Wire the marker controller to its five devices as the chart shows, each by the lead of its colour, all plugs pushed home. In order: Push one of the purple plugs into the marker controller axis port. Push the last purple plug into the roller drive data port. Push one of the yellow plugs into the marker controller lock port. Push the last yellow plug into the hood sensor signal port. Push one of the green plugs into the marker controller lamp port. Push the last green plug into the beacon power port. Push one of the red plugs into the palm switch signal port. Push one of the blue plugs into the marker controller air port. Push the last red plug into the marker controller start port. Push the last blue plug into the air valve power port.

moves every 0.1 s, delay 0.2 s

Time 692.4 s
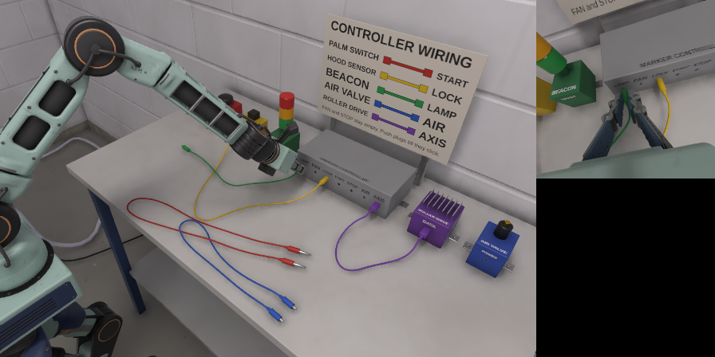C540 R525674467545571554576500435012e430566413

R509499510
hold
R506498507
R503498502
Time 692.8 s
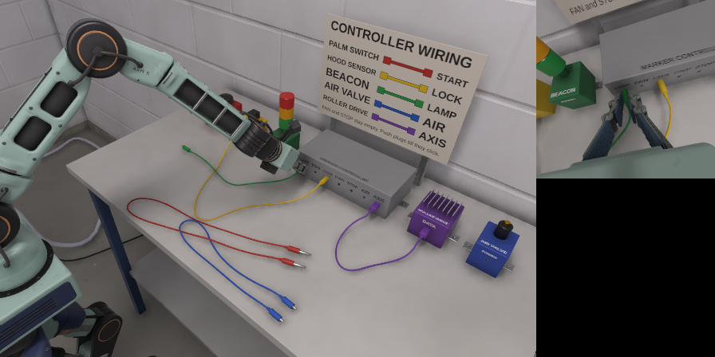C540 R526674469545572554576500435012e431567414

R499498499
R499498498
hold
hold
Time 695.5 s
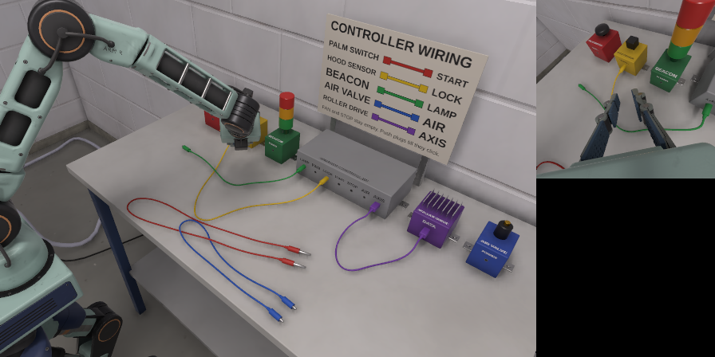C540 R479658480486572568598500521029e423558409

R449508533499473500500
R450511533500476500500
R452512532500480500500
R464509523500486500500
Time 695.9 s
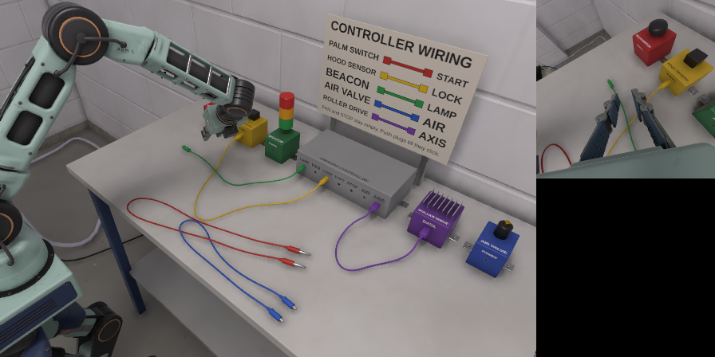C540 R458662494461574555581500559029e422564418

R477506514500492500500
R487503507
R493502504500499500500
hold
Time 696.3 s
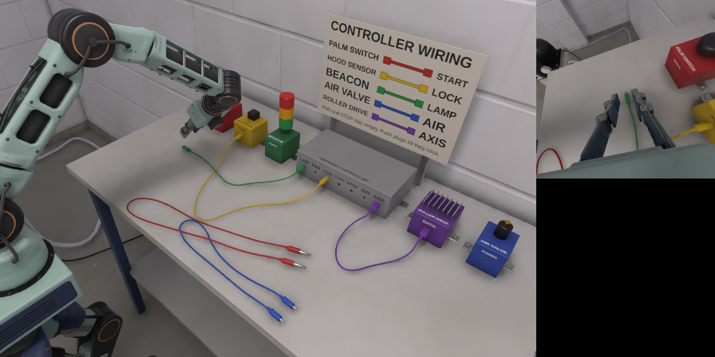C540 R443666502451574546569500573029e420566424

hold
hold
hold
hold
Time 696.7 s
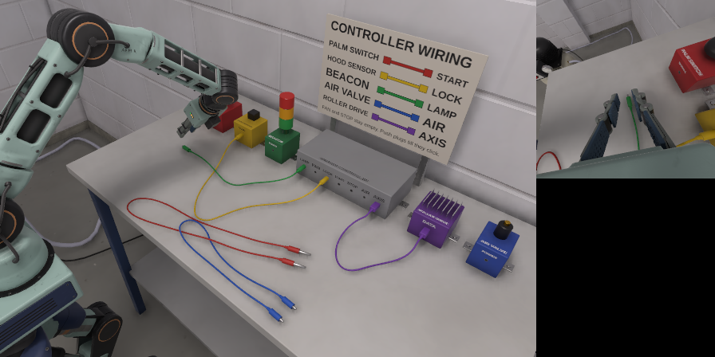C540 R442666503451574546568500573029e420567424

R500507501
R500515501
R499523502
R499526501
R499524500
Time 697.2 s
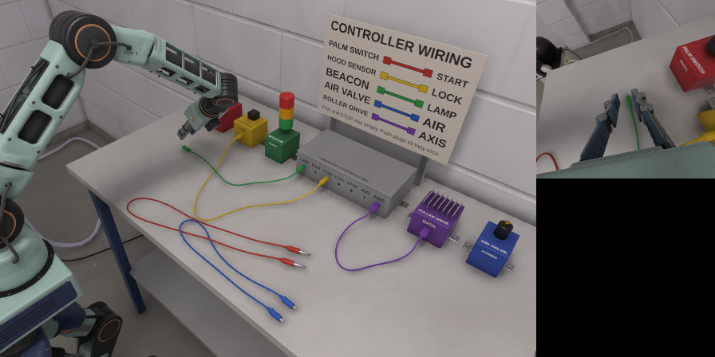C540 R442670503451574546568500573029e422569426

R500519501
R500514500
R501510500
R501506499
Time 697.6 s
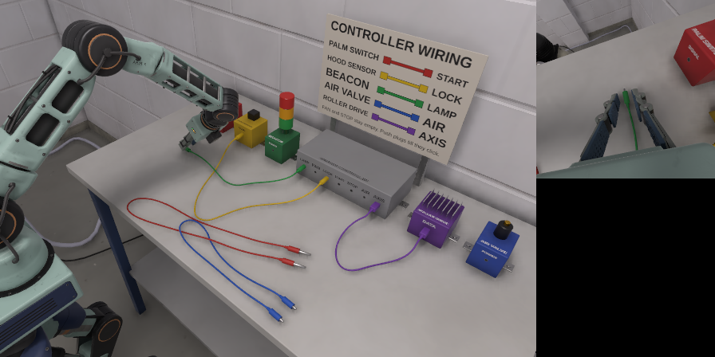C540 R442680504451574546568500573029e424574428

R500503500
R500501500
hold
hold
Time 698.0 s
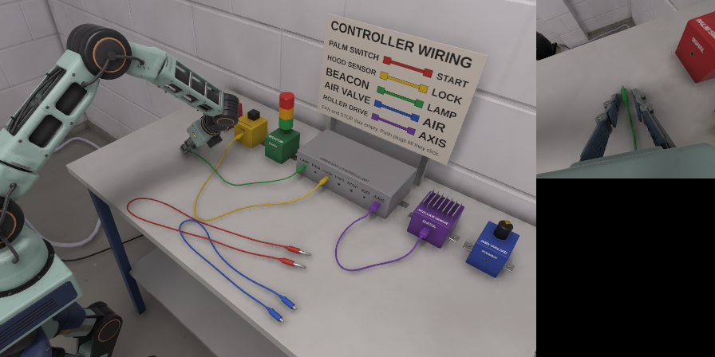C540 R442682504451574546568500573029e424575429

R500500500500500500471
hold
hold
hold
hold
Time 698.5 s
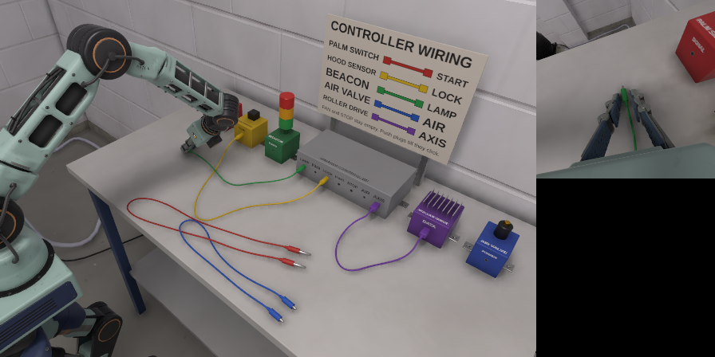C540 R442682504451574546568500573013e424575429

hold
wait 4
R501494500
R502487499500502500500
R506478496500507500500
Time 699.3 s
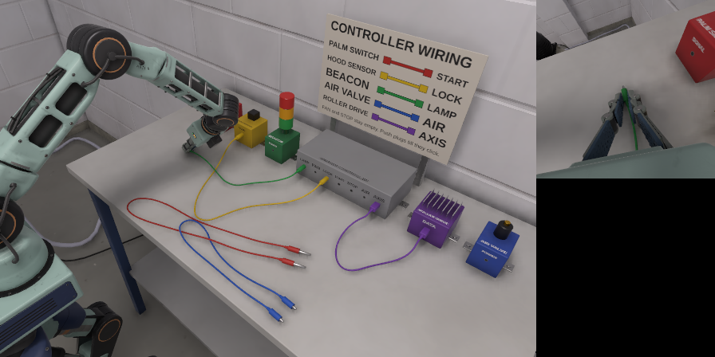C540 R442682504451574546568500573012e424574429

R511473492500513500500
R519471487500519500500
R523475483500523500500
R527480481500525500500
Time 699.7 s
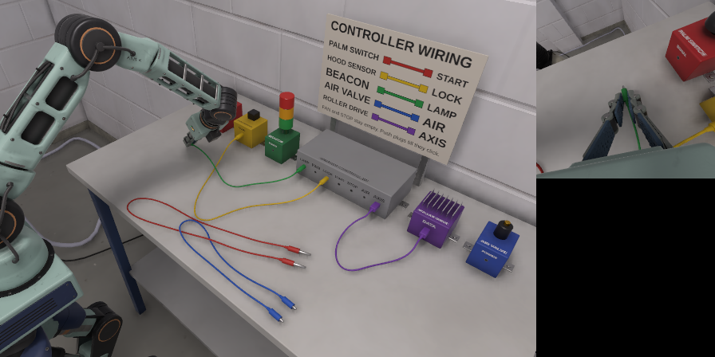C540 R446672501458574553578500562012e420564422

R528485479500526500500
R529489479499526500500
R529491479499525500500
R531494479500525500500
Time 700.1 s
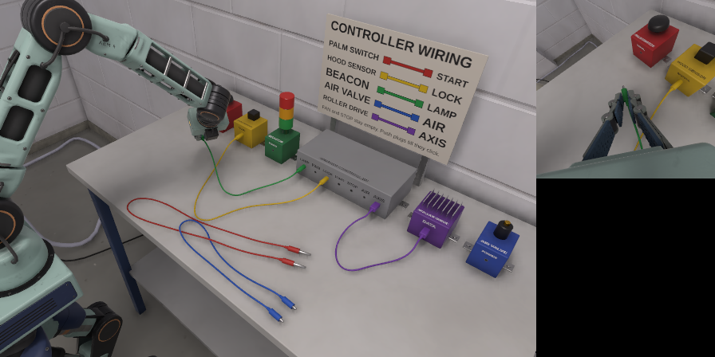C540 R458664493481573565596500528012e414554412

R532496480500525500500
R534498480499526500500
R535499480499525499500
R539501481500525499500
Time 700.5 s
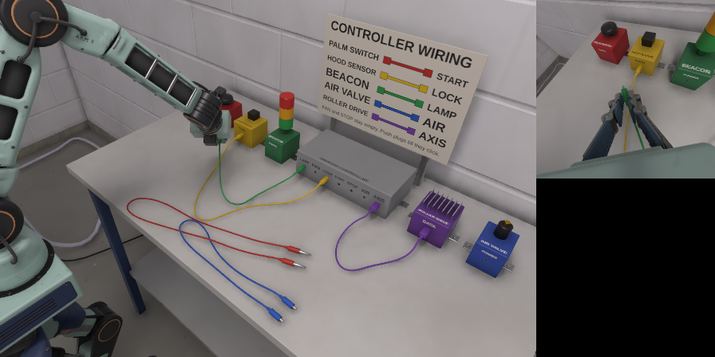C540 R472661484507574567599501489012e410550407

R544503482500526500500
R547505487499524500500
R547506491499521499500
R536504497500515499500
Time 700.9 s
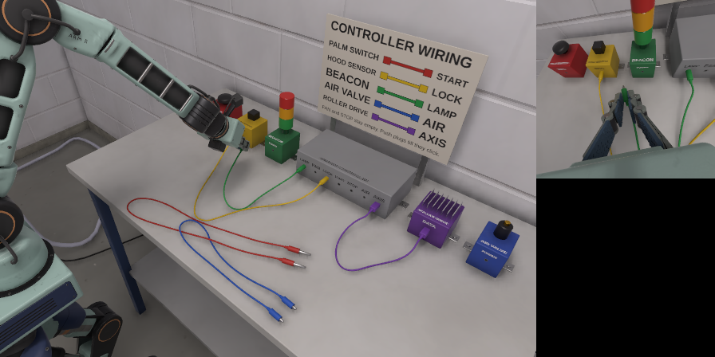C540 R490662476532574560588501452012e411551408

R524503500500509499500
R514501502500504499500
R507501502500502500500
R503500501
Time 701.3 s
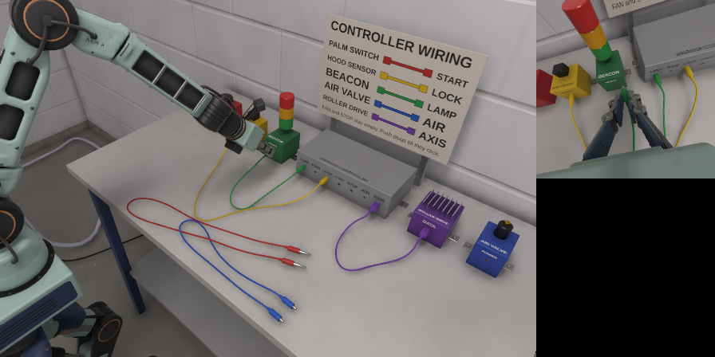C540 R504664475543574552577500436012e415554412

hold
hold
hold
hold
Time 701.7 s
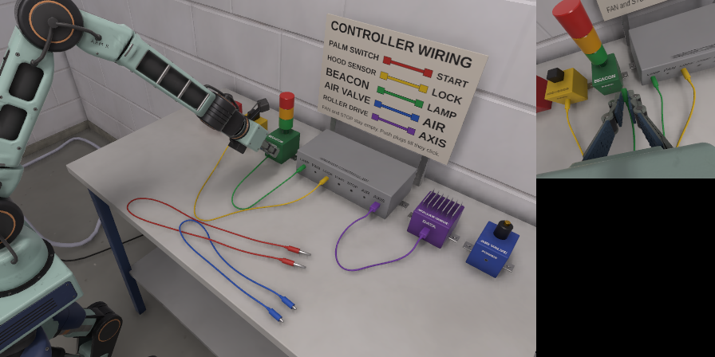C540 R505664475544574551576500435012e415555412

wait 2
R494508509
R489515517
R488517519
R489514515
R492510510
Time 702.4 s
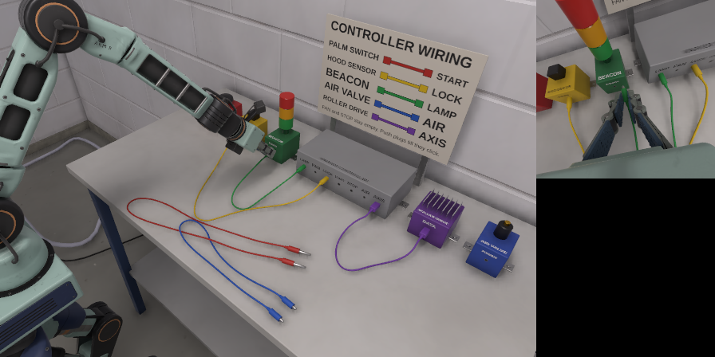C540 R502669481543574551576500435012e415557416

R496506508
R501504506
R505504506
R506503505
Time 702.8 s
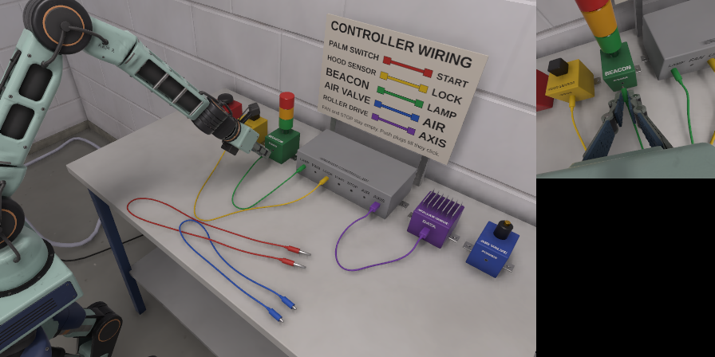C540 R500673484543574551576500435012e415559419

R506502505
R505501504
R505500505500500499500
R506499506
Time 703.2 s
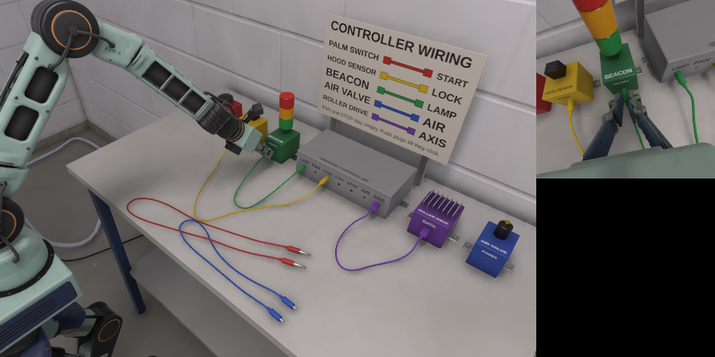C540 R502674486543574551576500435012e417561420

R507499508
R509499509
R509499509
R509498508
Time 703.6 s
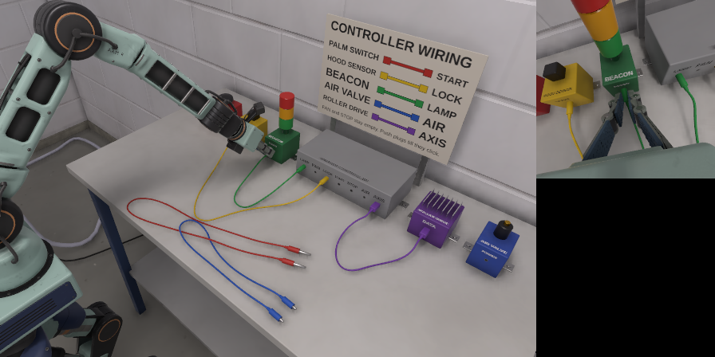C540 R503674488543575551576500435012e418562420

R508498507
R504498503
R501498498
R500498498501501499500
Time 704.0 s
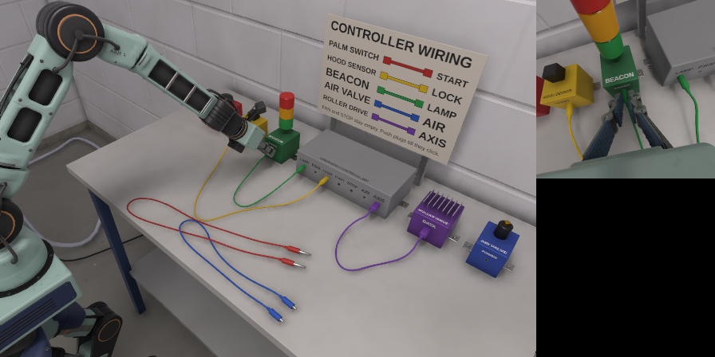C540 R503674488543574551576500436012e418562420

R500498498
hold
hold
R500498498500500500517
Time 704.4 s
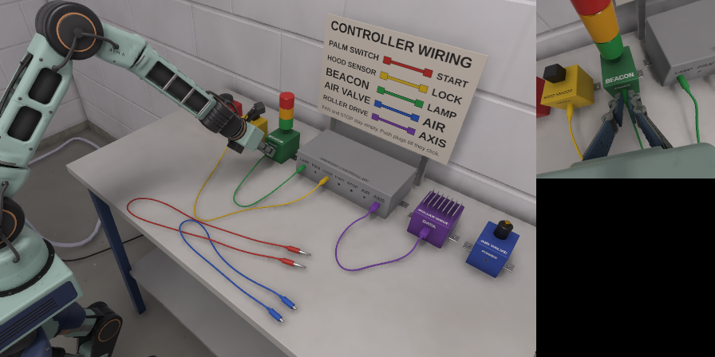C540 R503674488544574551576500435012e418562420

hold
hold
hold
hold
hold
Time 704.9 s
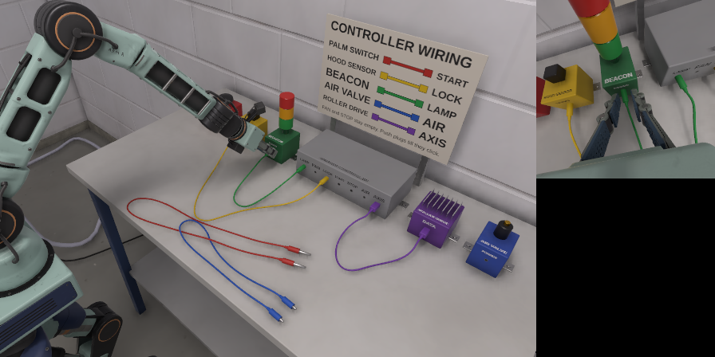C540 R503673488544574551576500435029e418561420

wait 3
R498496498
R495491494500501500500
R492483485500504500500
R491478476500508500500
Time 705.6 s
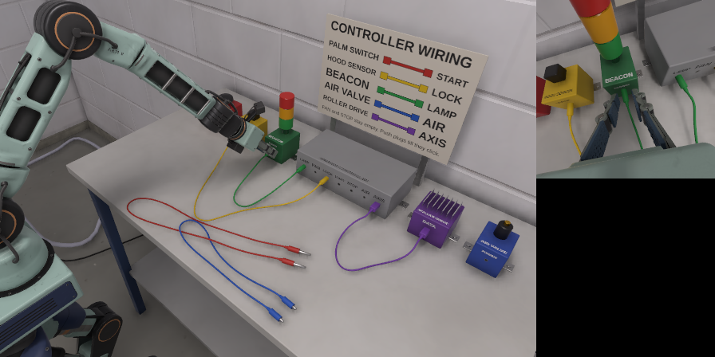C540 R502672487544574551576500435029e416560418

R493476465500515500500
R496478456500521500500
R500483450500525500500
R505489449499526500500
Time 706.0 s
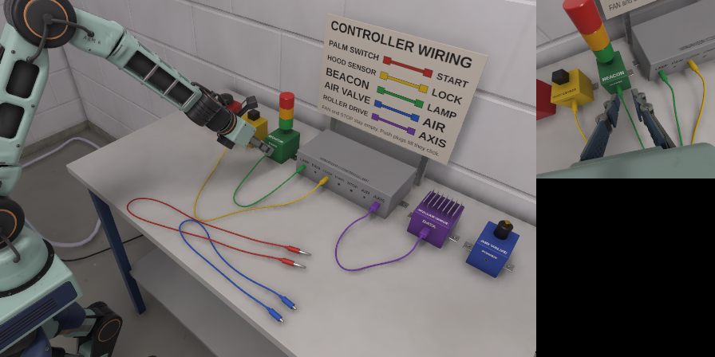C540 R499662475552573543564500423029e406550412

R509494447499527500500
R511497447500527499500
R513501447499526499500
R516503447499526499500
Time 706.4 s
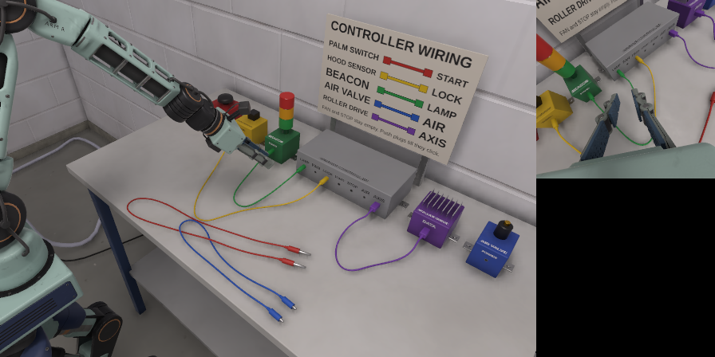C540 R502658452565573521530501405029e395549415

R518507443499526500500
R518509444499524500500
R518511444500521499500
R516512450500517499500
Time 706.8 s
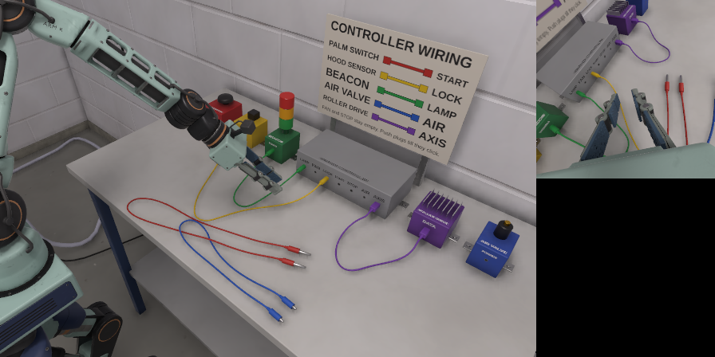C540 R509660428568573494491500400029e398552420

R511510462499512500500
R507507477499506500500
R503504487500503500500
R502502492500502500500
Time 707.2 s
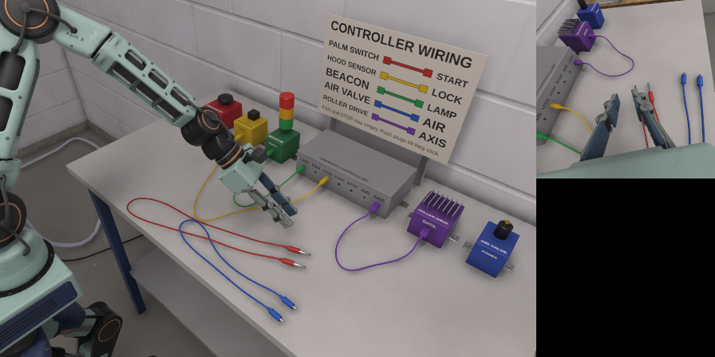C540 R515665409565573479470500405029e404557423

hold
hold
R500500500
hold
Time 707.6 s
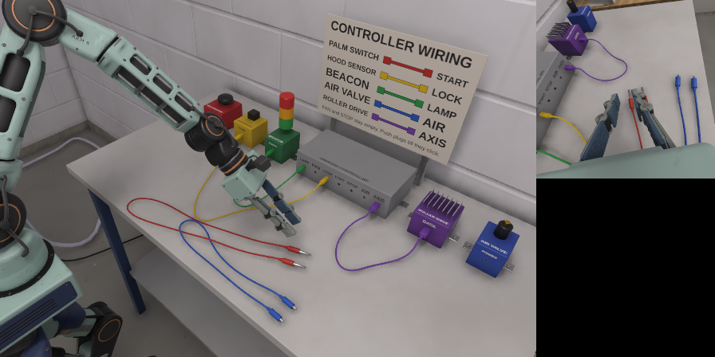C540 R516666406565573478467500405029e405557423

hold
R499507499500501500500
R499515499500502500500
R499522499500503500500
R499526498500503499500
R499525498
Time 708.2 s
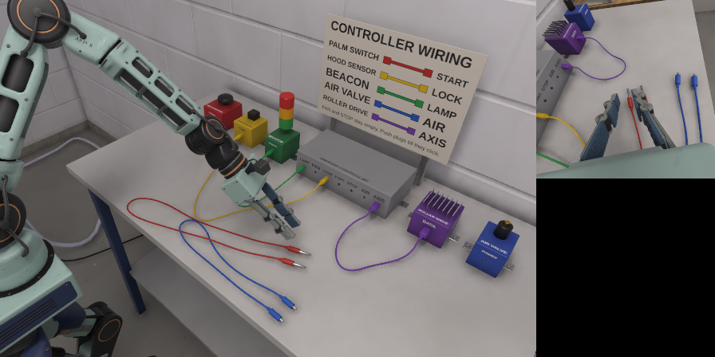C540 R516670406564573476465500406029e406562428

R499520500
R499514499
R499510499
R500506500
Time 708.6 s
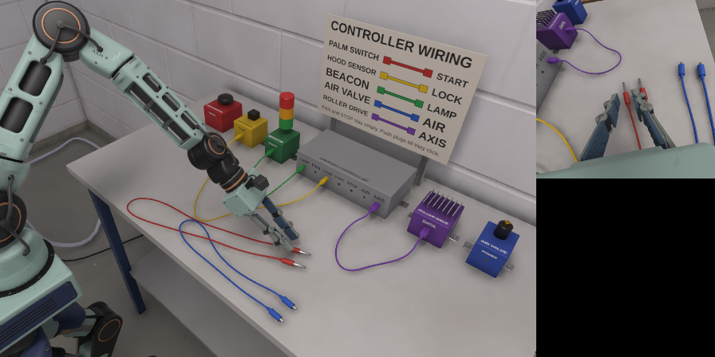C540 R515680405564573475463500407029e408570435

R500503500
hold
hold
R500500500
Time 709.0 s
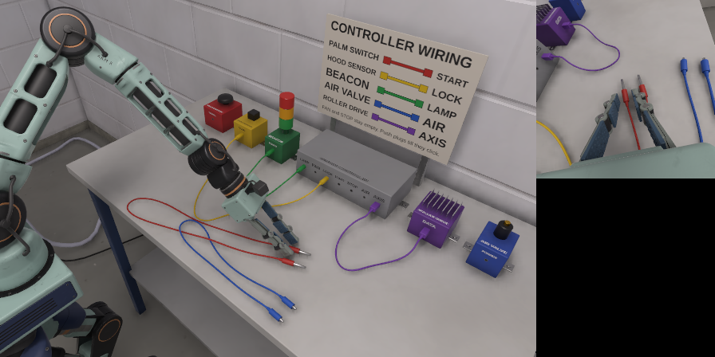C540 R515683405564573475463500407029e408572436

hold
hold
R500500500500500500471
hold
R500499500
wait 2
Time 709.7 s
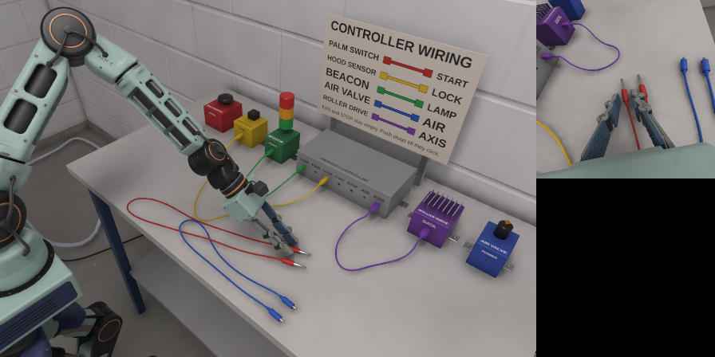C540 R515683405564573475463500407014e408572436

hold
hold
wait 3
R500495501
R498488503500499500500
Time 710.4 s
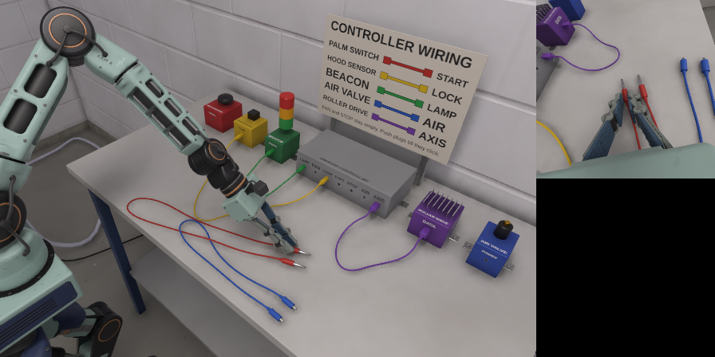C540 R515682405564573475463500407012e408571436

R493479511500496501500
R487472520500492500500
R479471532500487500500
R472474541499483500500
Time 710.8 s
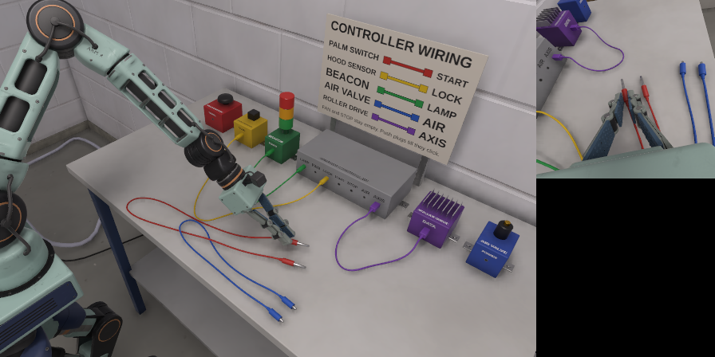C540 R512674410565573479470500405012e403563431

R468479546499481500500
R468484547500481500500
R468488548500481500500
R467490548500481500500
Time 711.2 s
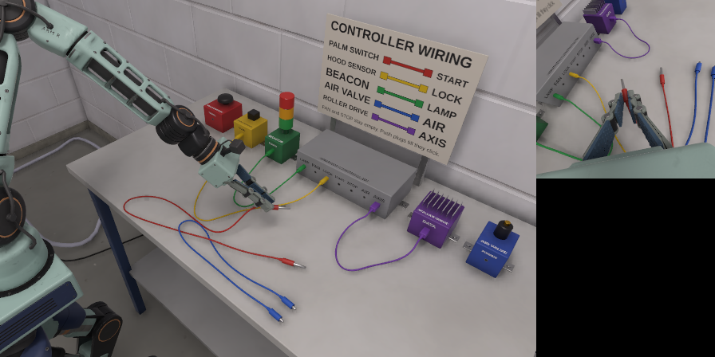C540 R499664429569573498497500400012e386554426

R467492548500481500500
R467494550500480501500e479493491
R468496550500481501500e483496494
R468498551501481500500e487497494
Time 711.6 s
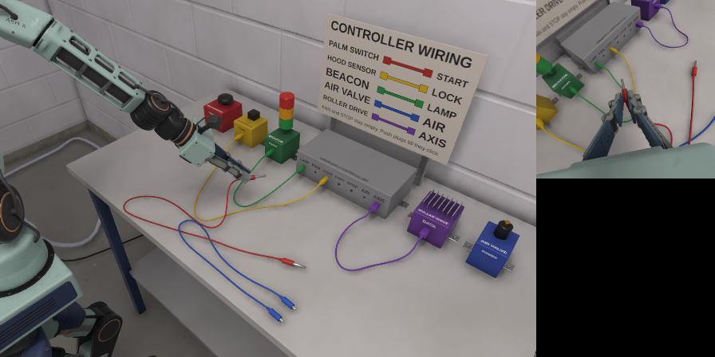C540 R484660450566573517526499403012e375551422

R469498550501482500500e491498495
R470499552500482500500
R472500552500483500500
R473501553500485501500
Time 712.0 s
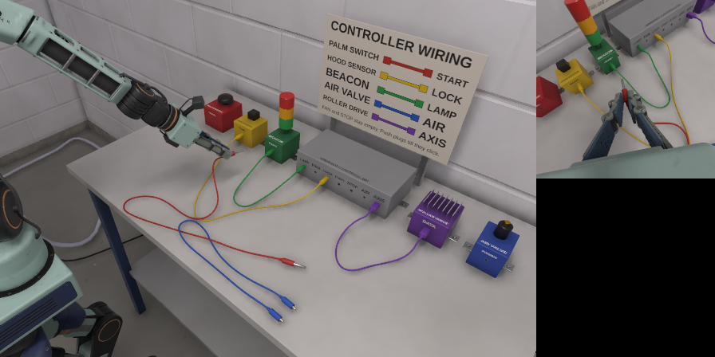C540 R470660472559573535551499414012e370550420

R474502554500486501500
R477503554501487500500
R480504553501488500500
R485504549500490501500
